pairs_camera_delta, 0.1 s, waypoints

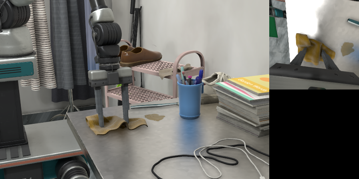R -65 100 1269, 7 99 14, 95 -11 29, 69. Camera 1212, -3 -96 -28

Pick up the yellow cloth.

position x=+0 y=+4 z=-1 rotation rx=+0.0 ry=+0.1 rz=+0.0 grip=-11
